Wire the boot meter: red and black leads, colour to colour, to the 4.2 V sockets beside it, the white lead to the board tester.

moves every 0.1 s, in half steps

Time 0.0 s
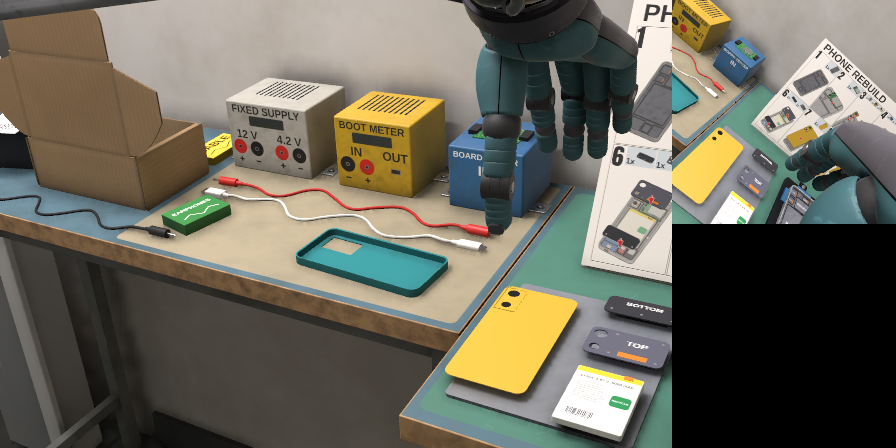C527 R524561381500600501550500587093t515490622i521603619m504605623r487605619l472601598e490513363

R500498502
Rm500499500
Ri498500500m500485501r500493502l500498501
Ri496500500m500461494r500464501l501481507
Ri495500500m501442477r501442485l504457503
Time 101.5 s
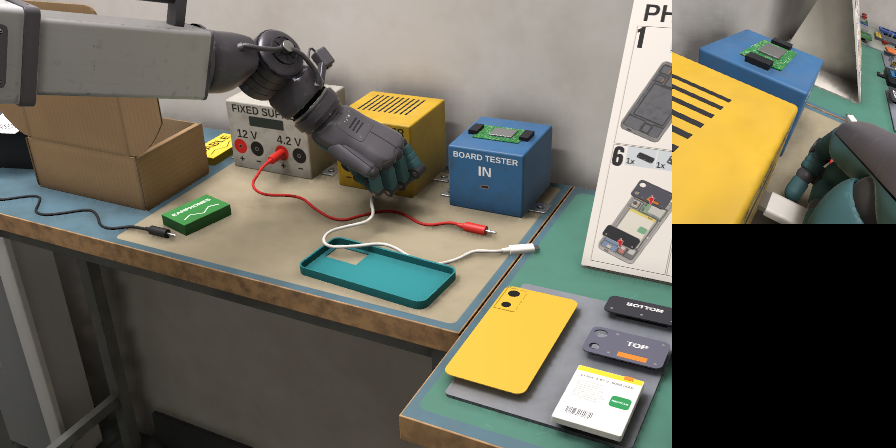C527 R505624511518594529586499448007t518529604i518566605m506537586r491532578l482532570e451571493

hold
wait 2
Rt500503500i500496499
Rt500505500i501495499
Ri501495499
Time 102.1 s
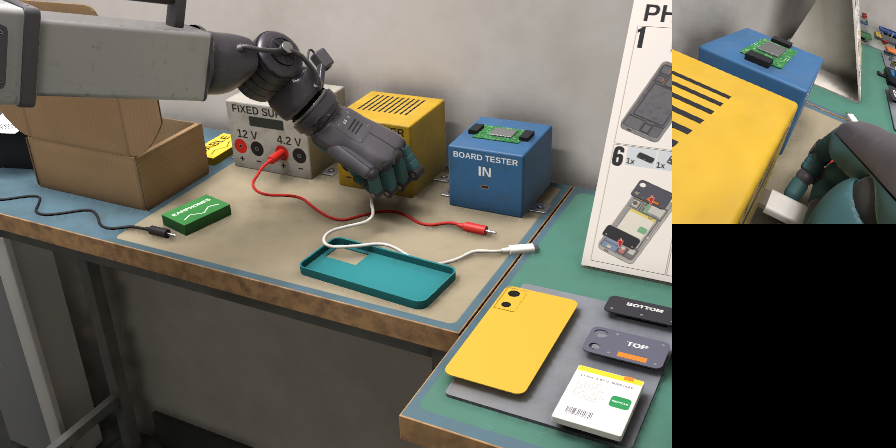C527 R505625511518594529586499448004t518531604i518564605m506537586r491532578l482532570e451571493

Ri501495499
Ri499500500
Rt500502497i500495497m500499499r500499499
Rt501513492i503485490m500498496r500499496l501499498
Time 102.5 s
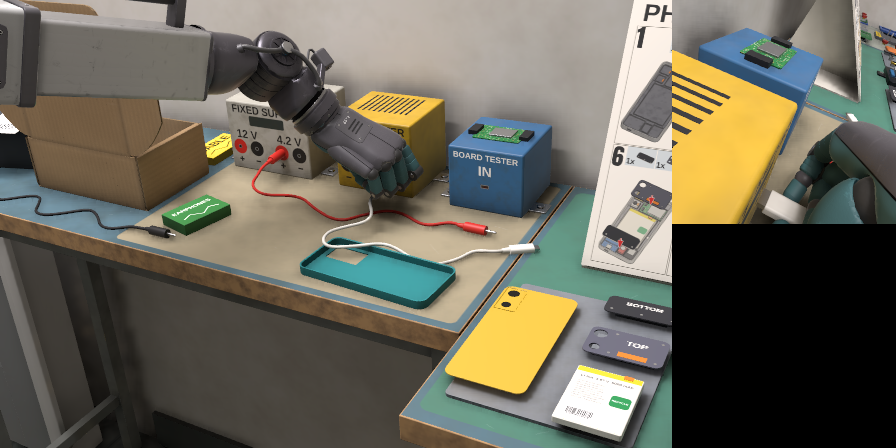C527 R505625511518594529586500448001t518533604i518562605m506537587r491532578l482532570e451571493

Rt503522485i506477482l501499496
Rt504524485i506477481m500498496r500499496l502499496
Rt504525484i506476480m500498496r500499496l502500496
Rm500498496r500499496l502500496
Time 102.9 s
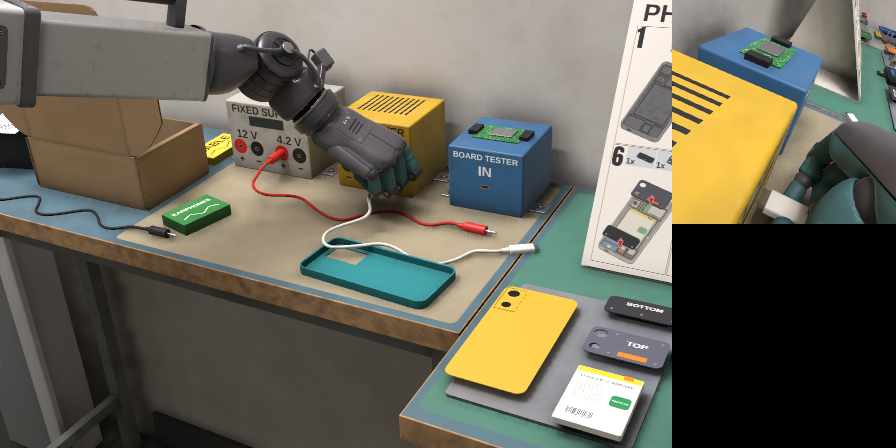C527 R505625511518594529586500448000t518535602i519559603m507534582r492530574l483531565e451571493

Rt503525483m500499496r500499496l501499496
Rm500499496r500499496l500499496
R502500502i506476479m500499496r500499496l500499496
R502498506m500499496r500499496
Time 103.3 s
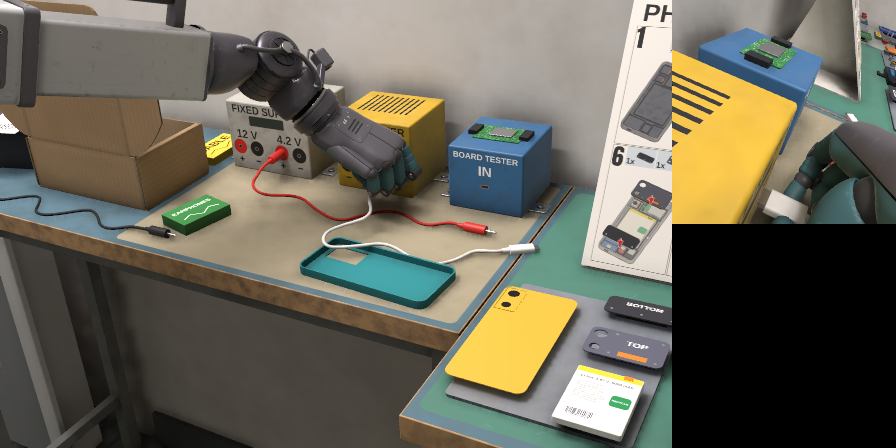C527 R505625511518594529586500448000t518536603i519560604m507533577r492529570l483530561e451571493

R504496508m500499496r500499496l501500498
R503496512m500500496r500500496l500501498
R505500514
R505500516
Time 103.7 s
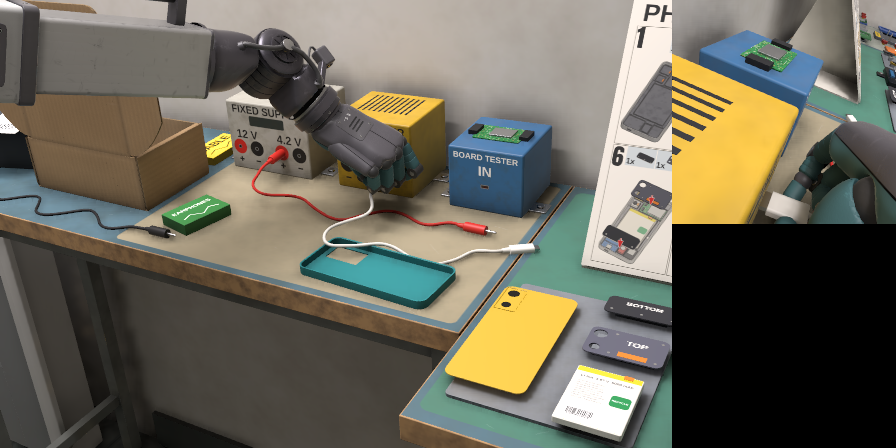C527 R505624512518594529585500448000t516537602i519560604m507532572r492529566l483531557e452571494

R507500518t506525482i507474477m500500498r500500497
R507500520
R507500520
Rt507523484
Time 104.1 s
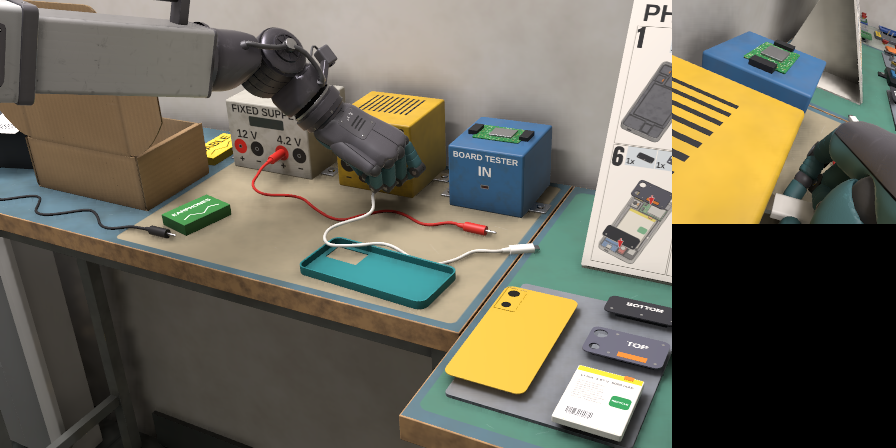C527 R506624512518594530585500448000t514538601i518561604m507532570r492529565l483531556e452571495

R503500514
R500500506
R500500504
R500500504
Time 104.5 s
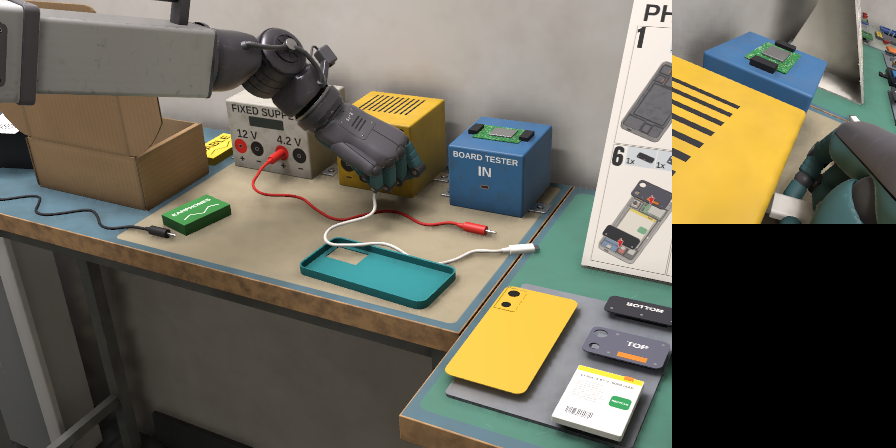C527 R506624513518594530585500448000t514538601i518561604m507532570r492529565l483531556e452571494

hold
hold
R500500508500506498500
R500500508502512498500
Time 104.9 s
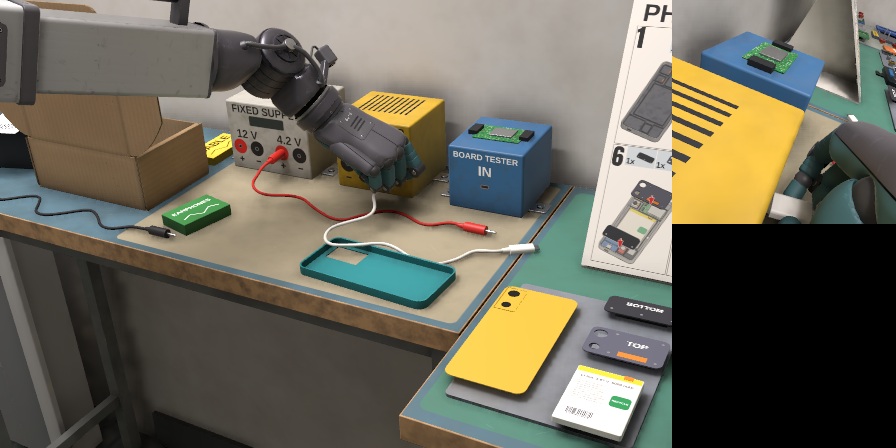C527 R506624512519594530585499447000t514538601i518561604m507532570r492529564l483531556e452571495

R500500508504516498500
R501500510502514498500
R503502510500510498500
R503502510
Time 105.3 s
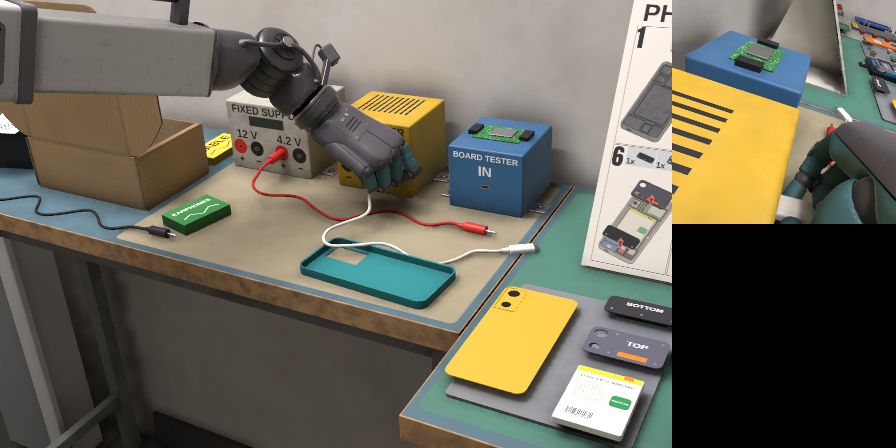C527 R506624513524593529579500438000t513538601i518561604m507532570r492529565l483531556e452571497

R503500510500502500500
hold
hold
hold
R505500510
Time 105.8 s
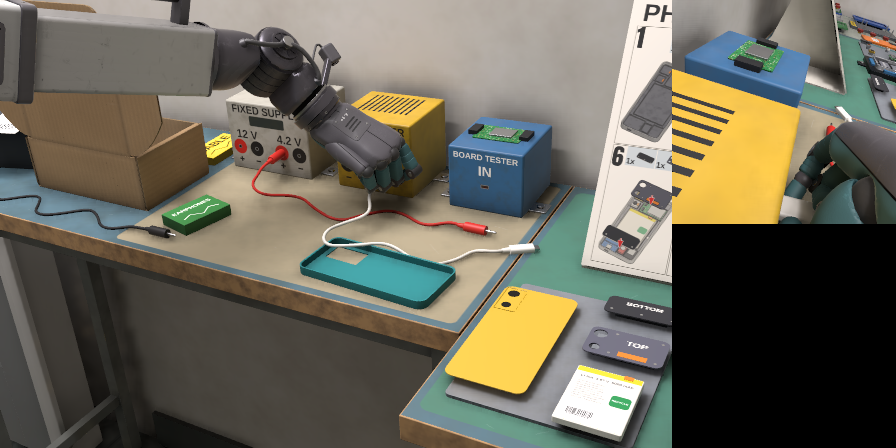C527 R506624513524593530578500438000t513538601i518561604m507532570r492529565l483531556e452571498

R505500512500502500500
R505500514
R505500514498502500500
hold
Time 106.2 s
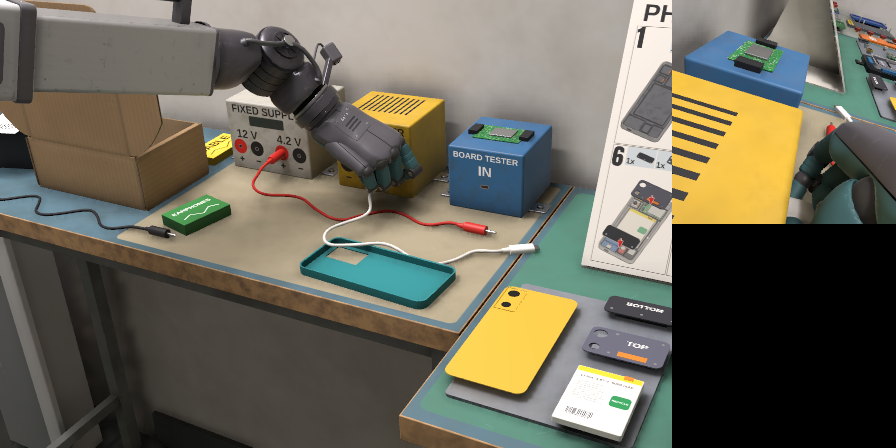C527 R506624514524592529577500436000t513538601i518561604m507532570r492529565l483531556e452572499

hold
R504500508500496500500
R502500504500494500500
R500500500502492498500
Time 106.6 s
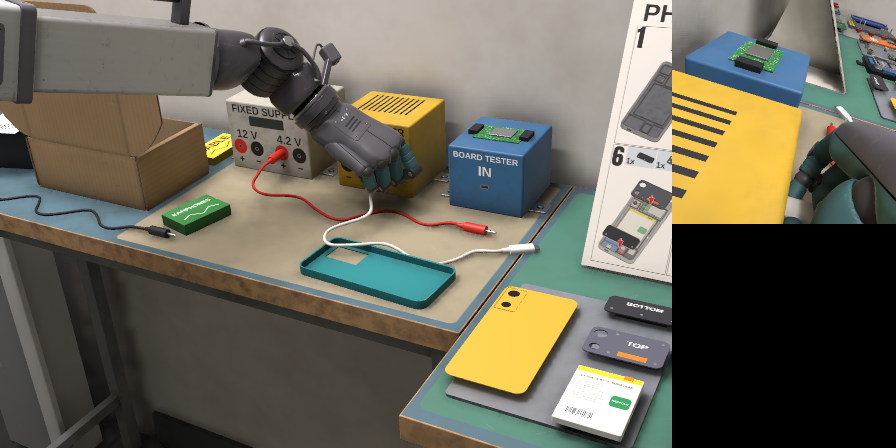C527 R506624513524592530578500437000t513538601i518561604m507532570r492529564l483531556e452572498

R500500500502492498500
R500500500502494498500
hold
hold
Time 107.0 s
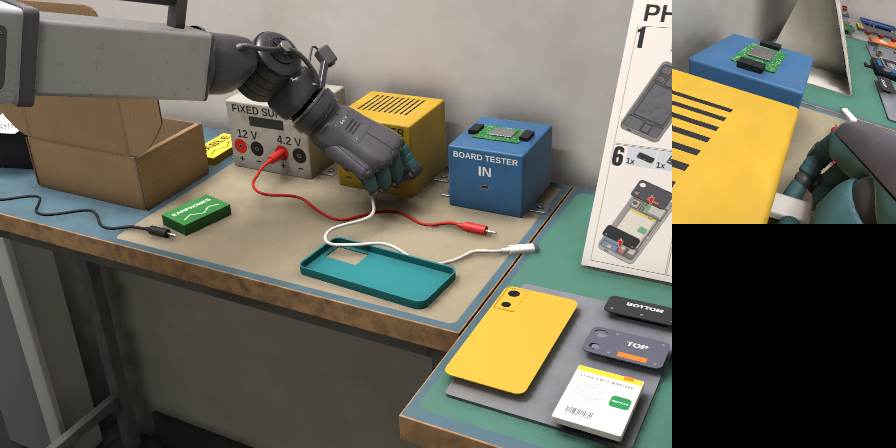C527 R506624513524591532580500440000t515538602i518561604m507532570r492529564l483531556e451572496

Rt507523485i507474477
Rt505516490i505479485m500500503r500501502l501500503
Rt503502498i501493495m500502511r500499505l501499507
Rt502492503i499505500m500502510r499501509l499501509
Rt502490503i499506501r499501508l499502511
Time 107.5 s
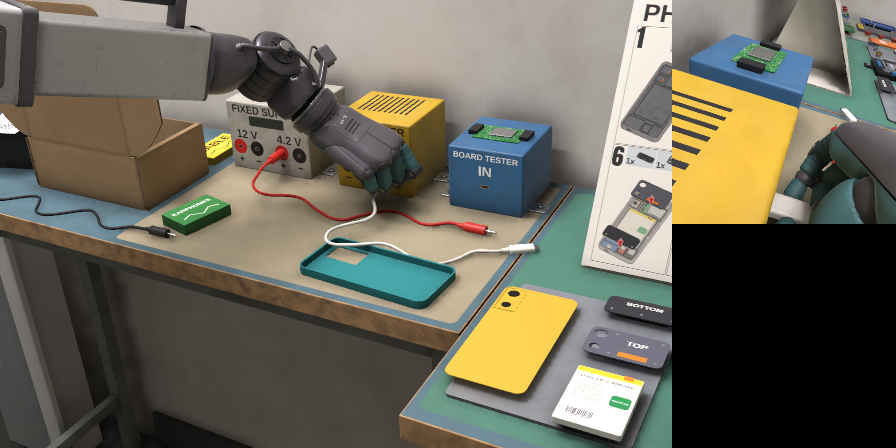C527 R506624513524591532580500440000t516534603i518564605m507534579r492529571l483531563e451572496

Rt502489503i499506501m500501503r499502507
Rt501495500m500501503r500502506l500501505
Rt501499500i500501500r500503506l500500503
Rt500501499m499501503l500500502
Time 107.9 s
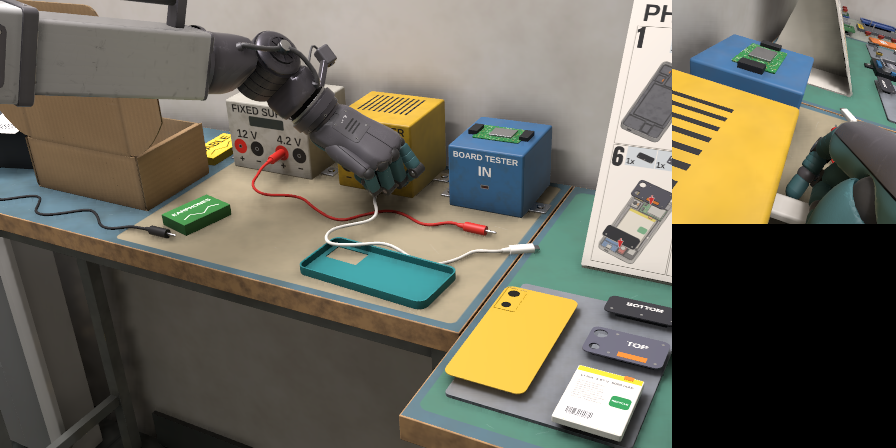C527 R506624513524591532580500440010t518527604i517568606m507535583r492531579l482532570e451572496

Rm499501503r499502503
R500498498
R494480492t500501500m500501503
R491464479m500501502
R502462464500510500500r500499498
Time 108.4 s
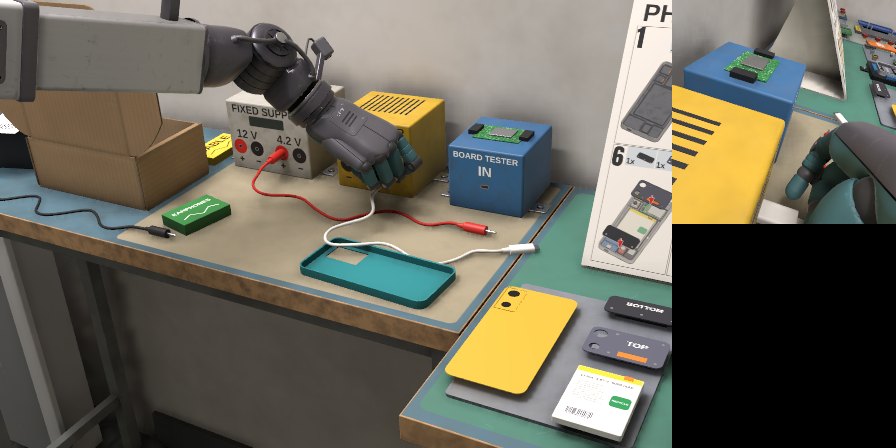C527 R505621512524591532580500440009t517528604i518568606m506535586r491533581l482532570e449568494

R517472453502522500500r501499497
R524484457502530498500
R528492467502534498500
R525498477502536498500r500499499
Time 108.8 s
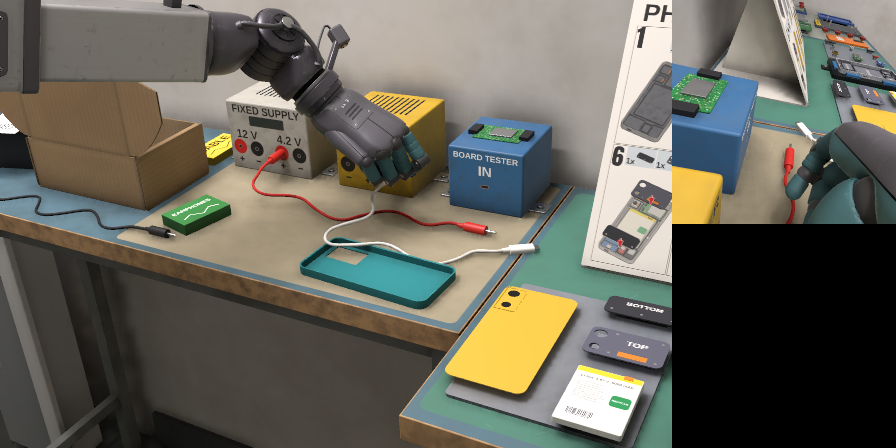C527 R508616503530591529569500428009t517528604i518568606m506536586r491532579l482532570e453565492

R523500481502536498500
R523502481502536498500
R523502481502538498500
R521500481502538498500
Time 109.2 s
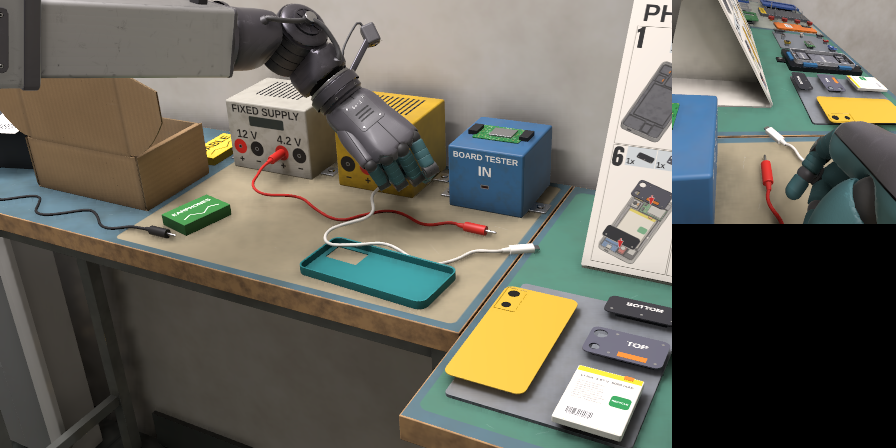C527 R514616497539590521545501411009t517528604i518568606m506536586r491531578l482532570e460565496

R521500481502536496500
R525504479502536498500
R527510475502536498500
R529518474502534498500
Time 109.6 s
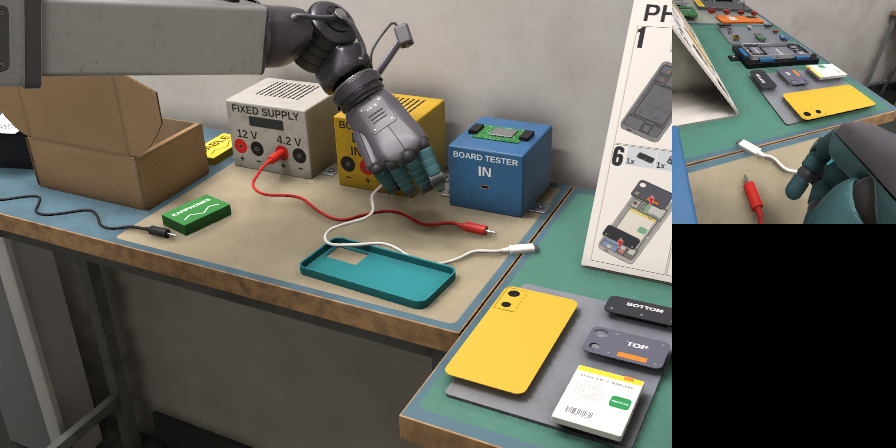C527 R519617492545589511519502402009t517528604i518568606m506536586r491531578l482532570e469567499

R532526472502530498500
R529530476500524498500
R525530479500518500500
R515520487500510500500
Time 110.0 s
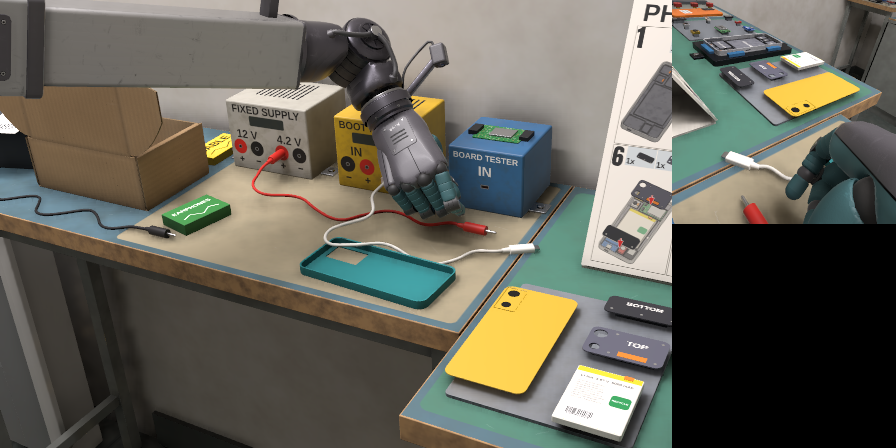C527 R525622487548588504502503400009t517528604i518568606m506536586r491531578l482532570e478572499

hold
hold
hold
hold
R512510505500502500500
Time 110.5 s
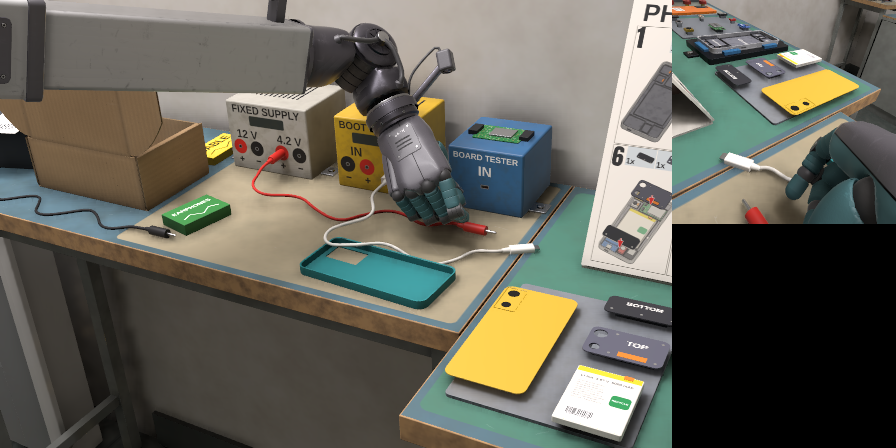C527 R526624486548588503499503400009t517528604i518568606m506536586r491531578l482532570e479573499

R522522507500502502500
R520528505
R514526503
R506522502500502500500
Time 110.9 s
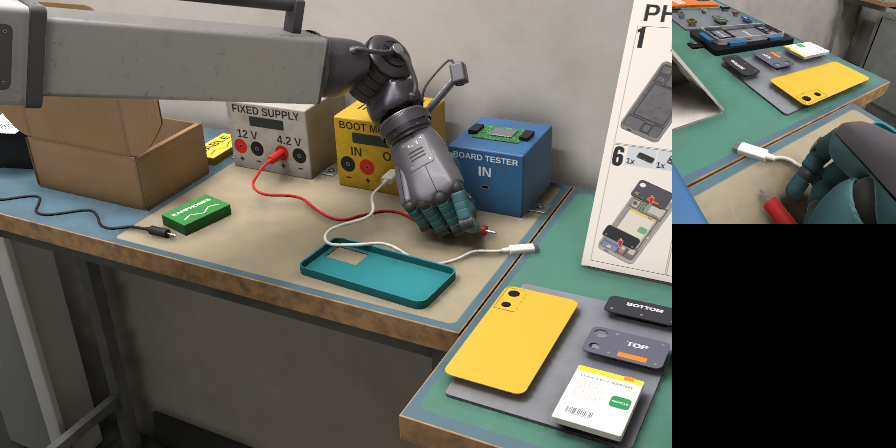C527 R530629487547588502498503400009t517528604i518568606m506536586r491531578l482532570e483577500

R502518502
R500510500
hold
R500506502
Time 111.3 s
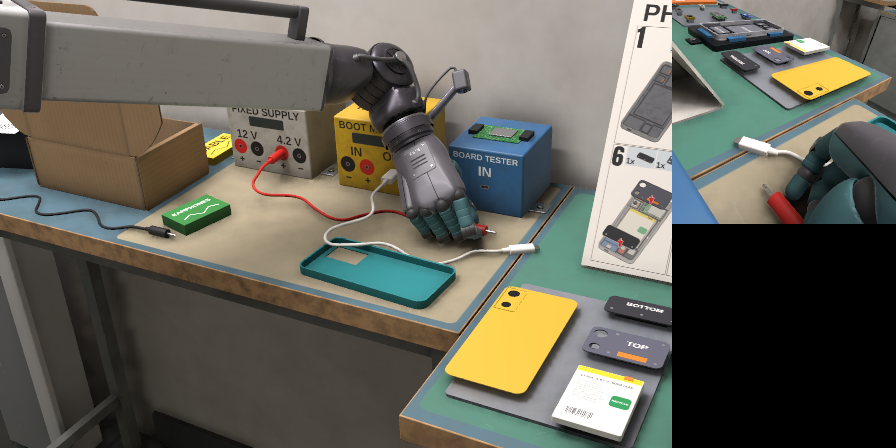C527 R530631486547588501497503400008t517528604i518567604m506536586r491531578l482532570e484579500

hold
Rt500501500i499499501
Rt500504500i500496500
Rt500504500
Rt500504500
Ri500496500
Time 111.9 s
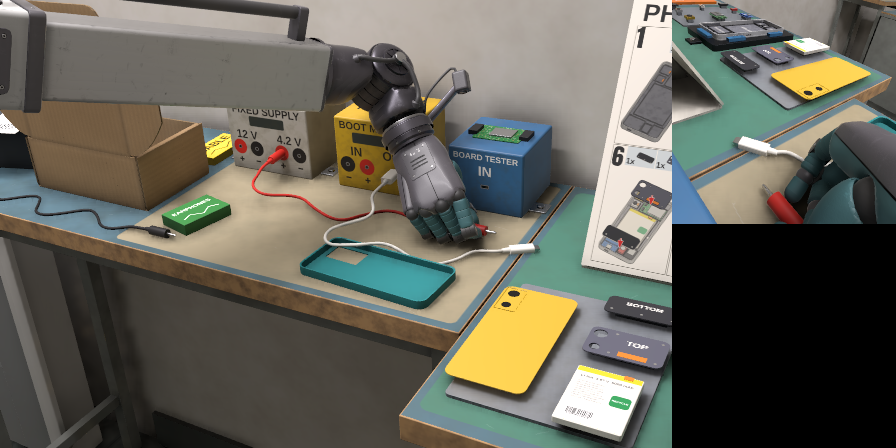C527 R530631486547588501497503400003t517532604i518565604m506536586r491531578l482532570e484579500

Rt500502500
Rt500502500i500496500
Rt500503500i501496500
Ri500501501
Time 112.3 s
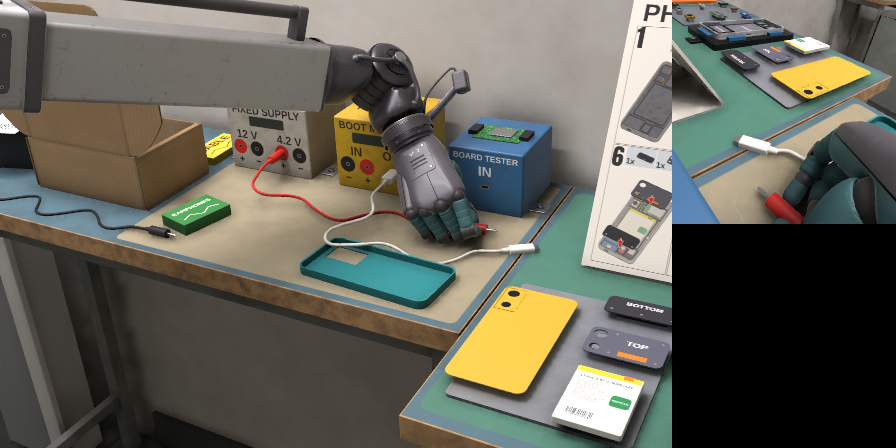C527 R530631486547588502497503400000t518534604i519561604m506536586r491531578l482532570e484579501

Rt500501499i500499500r500500499
Rt500504497i500496498m500499496r500499496l501500497
Rt500506496i501493496m500498496l502499496
R500502502m500498496r500499496
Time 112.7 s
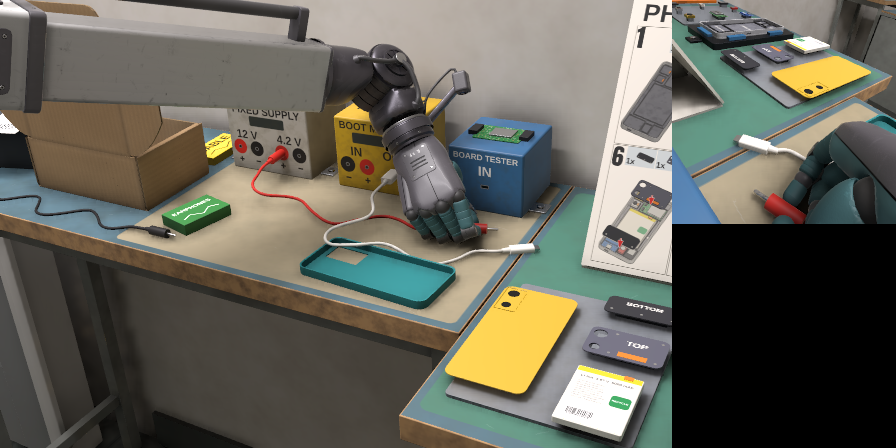C527 R530631486547588502497503400000t518536602i519559603m506535583r491531575l483531567e484580501

R500494502t501507498i502493497m500498496r500499496l502500496
R500486502t501504500i501496499m500498496r500499496l501499496
R500482500t501501500i500498500m500499496r500499496l501499496
R500482500m501499496r500499496l501499496
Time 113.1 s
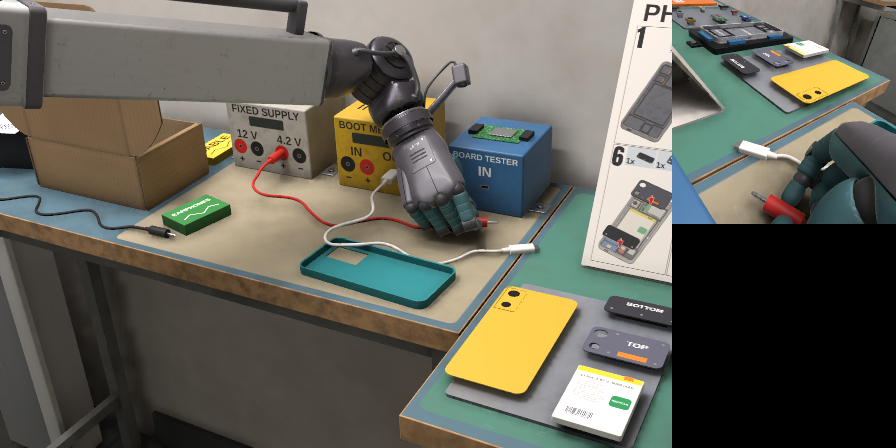C527 R530629487547588502497503400000t518536604i519559604m506533579r492529572l483531563e484577501

R500488500m501499496r500499496
Rt500503499i501496498r500499496l500501499
Rm500500497r500500497
hold
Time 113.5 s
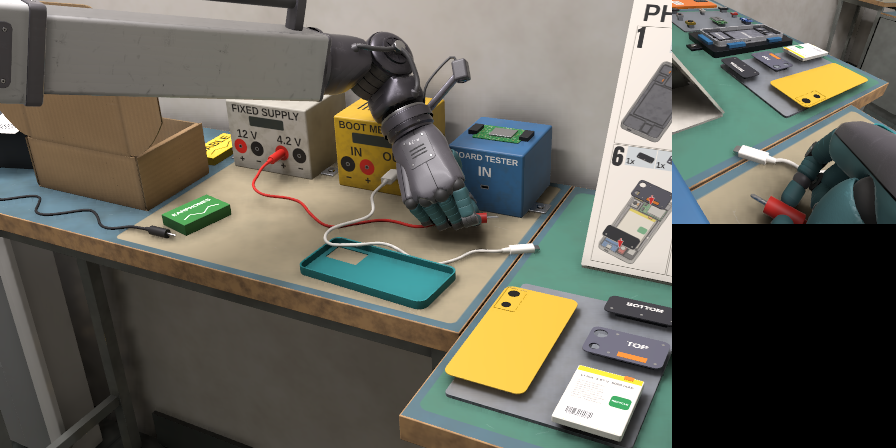C527 R530627486547588502497503400000t518536603i519559604m507532575r492529569l483531560e484576500

hold
R492476506500494500500t500504499i500495498r500500498
R481452509500488500500t501505498m500500498r500500497l501500499
R467436512498480502500i501495497m500500497r500500496l501500498
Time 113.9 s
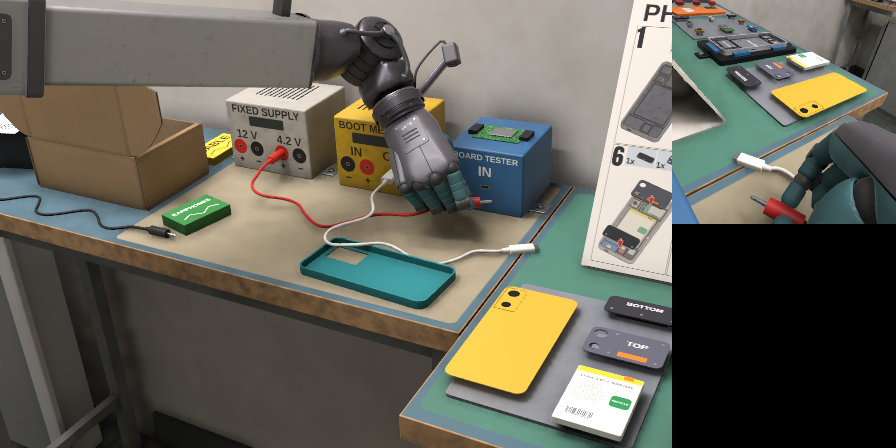C527 R527621488547588504503503400000t517536604i519558604m507532573r492529567l483531559e481572500

R461436516498472502500t501506497i501495497
R457452518498466502500m500500498r500500497
R459472518498464502500
R461490518498464502500
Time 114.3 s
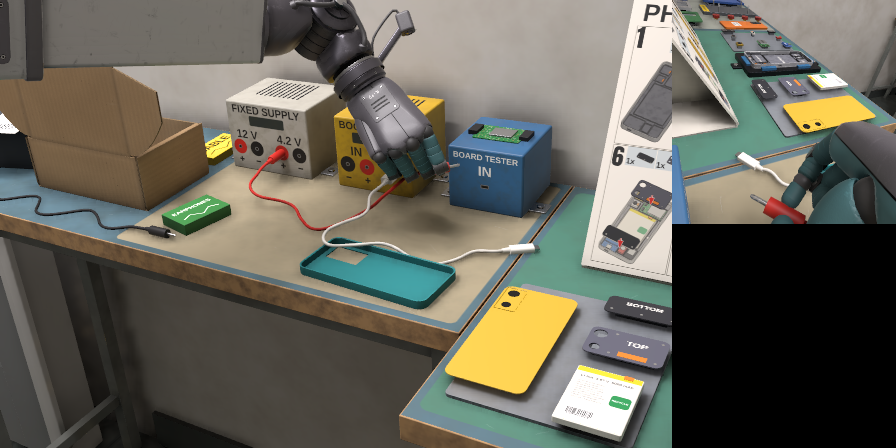C527 R518612492543589514528502404000t518537604i519558603m507532571r492529565l483531557e468562497

R463498518498464502500
R463500516498464502500
R463500516498464502500
R463500516498464502500
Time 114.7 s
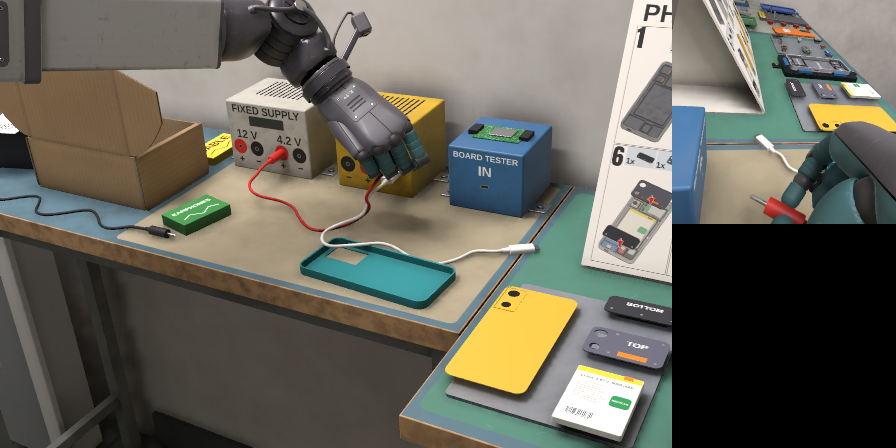C527 R511612495537590522549501413000t518537604i519558603m507532571r492529565l483531557e456561492

R463500516498464502500
R463500518498464502500
R463502518498464502500
R459510520498464502500
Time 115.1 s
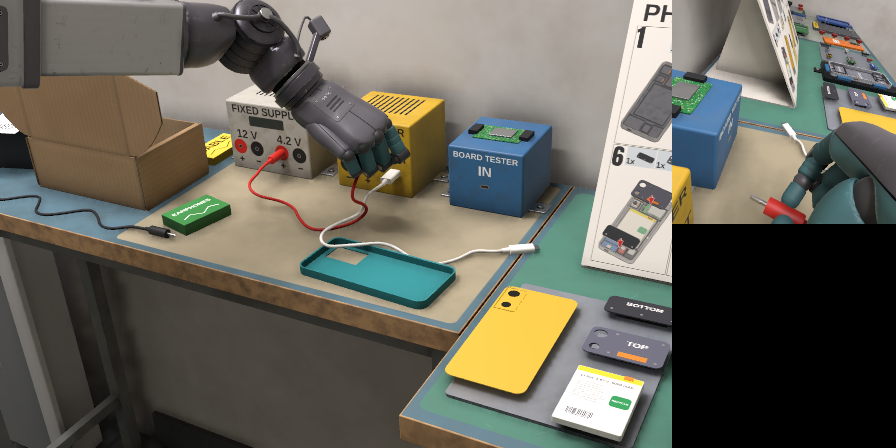C527 R502612499528591530573500432000t517537604i519558603m507532571r492529565l483531557e447561487

R457518520498464502500
R455532522498466502500
R455542522498470502500
R461542518498476502500
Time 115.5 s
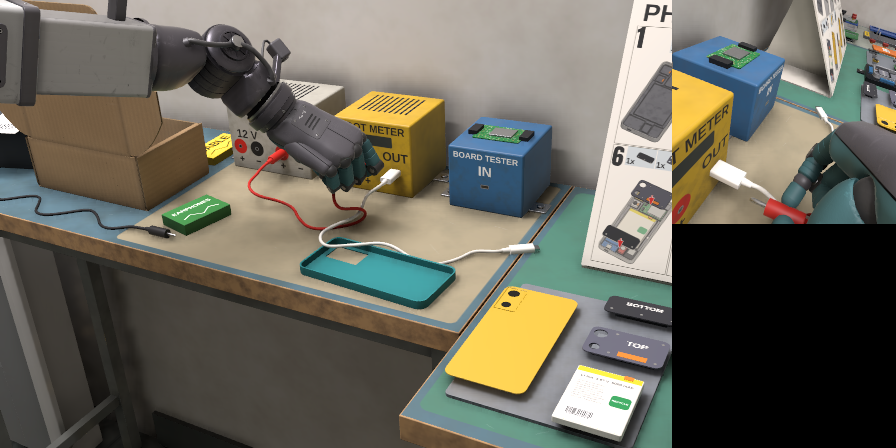C527 R492619504520592534587500451000t517537604i519558603m507532571r492529565l483531557e438566483

R469534514500482502500
R483520509500490502500i501495497m500500499r500500498
hold
R500502500500500500500
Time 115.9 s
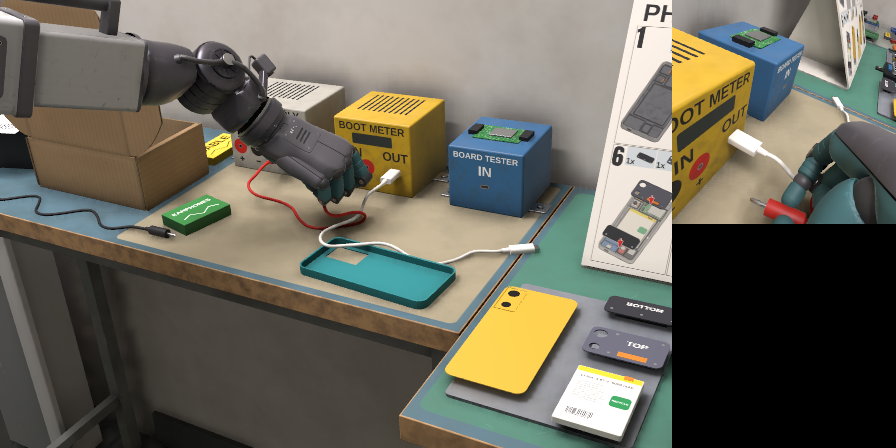C527 R488623505517592535590500456000t517537604i519558603m507532570r492528565l483531557e435569482

hold
hold
R502500502
hold
hold
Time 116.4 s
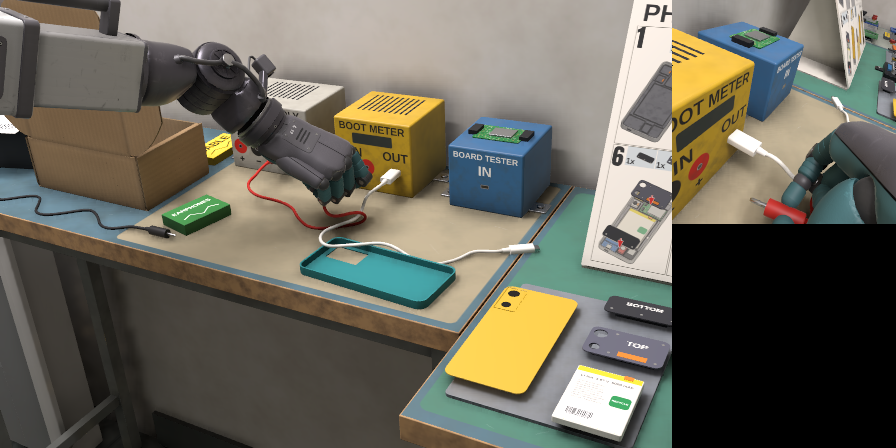C527 R488623505517592535590500456000t517537604i519558603m507532570r492528565l483531557e435569482

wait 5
R502500504
R511500519506502496500
R520500535514504493500
R524500539514504493500
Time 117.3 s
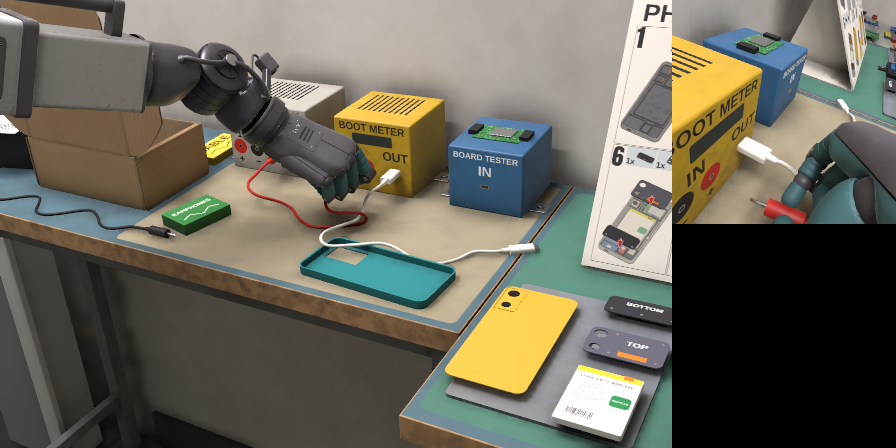C527 R490623509520590539589500455000t517537604i519558603m507532570r492528565l483531557e436570484

R522500535512504495500
R513500521508502496500
hold
hold
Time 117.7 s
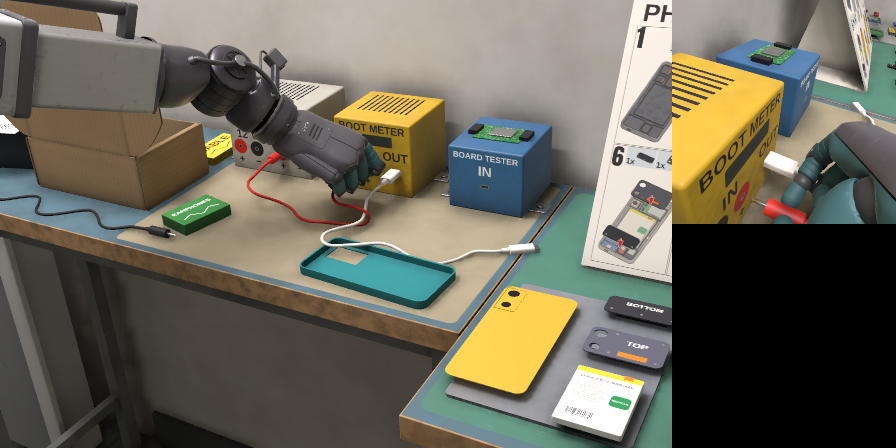C527 R493622514523587544589500453000t517537604i519558603m507532570r492528565l483531557e438572487

hold
R504502506
R507502510
R507502510
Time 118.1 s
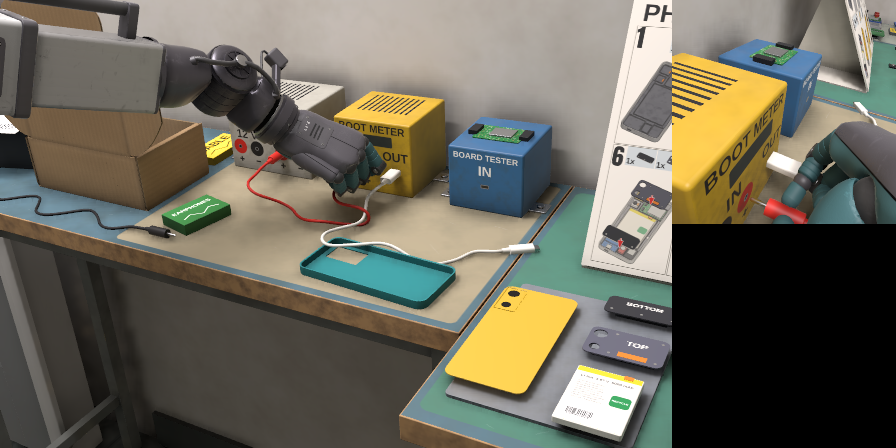C527 R494623515523587544589500453000t517537604i519558603m507532570r492528565l483531557e439572488

R506502508
R504500506
hold
hold
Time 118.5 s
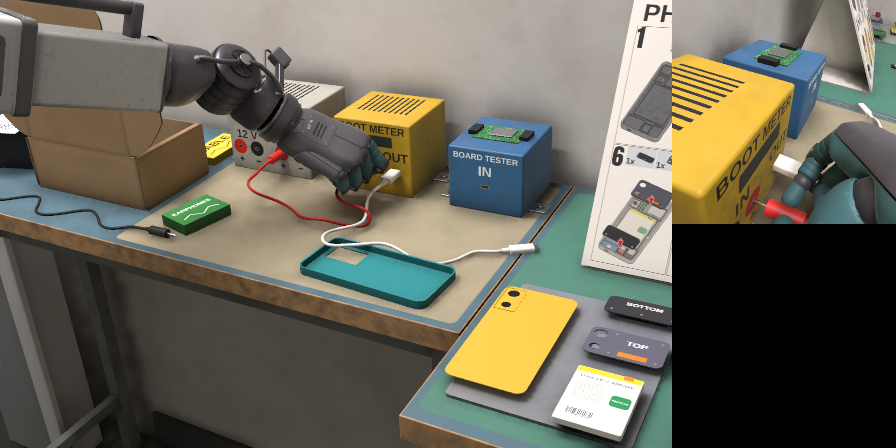C527 R495623516523587544589500453000t517537604i519558603m507532570r492528565l483531557e439572489

hold
Rt502509495i502492495m500500502r499501499
R502500502t502513492i503488492
R506500508t502514492m500500501r499501498
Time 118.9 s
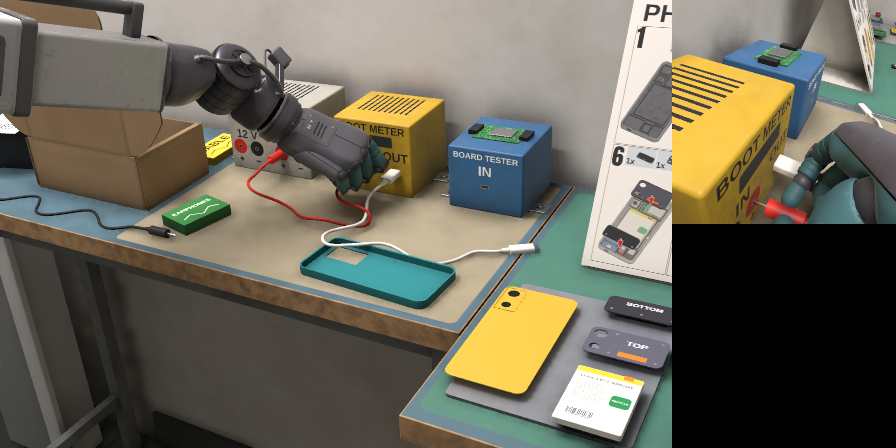C527 R495623516523587544589500453000t517537604i519557603m507532571r492529565l483531557e439572489

R507500512m500500499r500500498
R509500517t503515491i503487492
R511500521t503518488i503485490
R513500521t504521486i504483488
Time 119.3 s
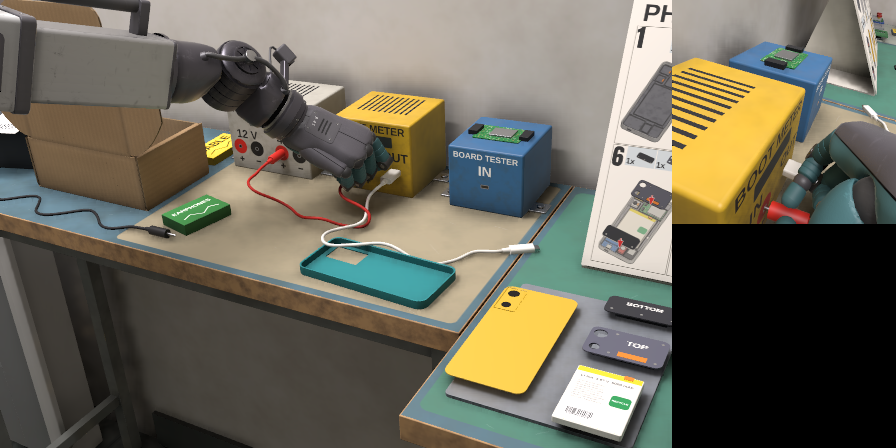C527 R496622518523587544588500453000t514538604i519557603m507532570r492529565l483531557e441572491

R513502521t506523483i505481485
R507502514t507525481i505479482
R502502504t508527478i506477479
R500502500500500500500
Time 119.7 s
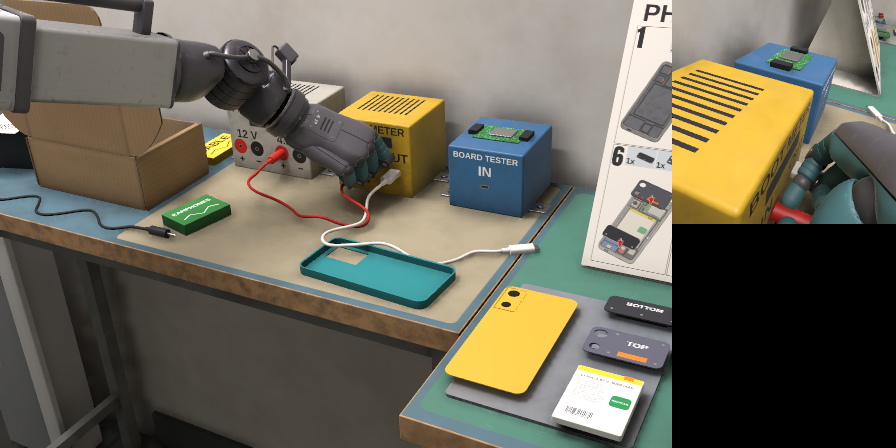C527 R497623520523587544588500453000t514538604i519557603m507532570r492529565l483531557e442572492

hold
R502500502t507525480i505478481l501500500
Rt507523483i505480484m500500499
Rt507524482i505479483
Rt506518487i504484488m500500504r499500502l500500502
Rt505506497i501496497m499501510r499501507l500500505
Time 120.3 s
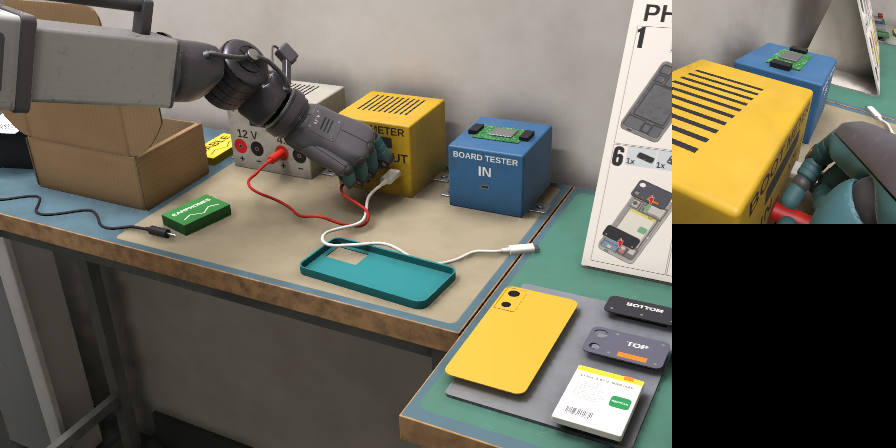C527 R497623520523587544588500453000t514538604i519557604m507532570r492529565l483531557e441572492

Rt503495501i499506501r499502513l500500511
Rt503493501i499507501m499503512l499501511
Rt502492502i499508502m500503508
Rt501496500i499504501m500503506r500501502l499502504
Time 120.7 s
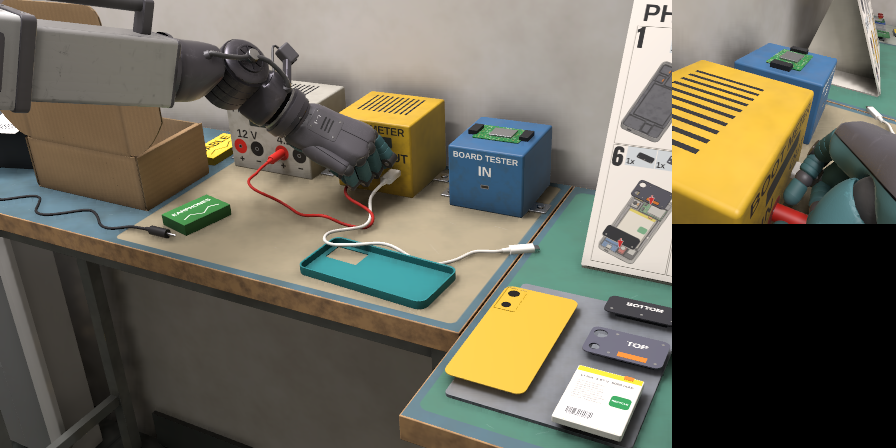C527 R497623520523587544588500453002t517532605i518563605m506535584r491531577l482531568e442572493

Rt500499499l500501503
R500502500t500501499i500499500m500501502l500501504
R496502496t500501499
R494502492
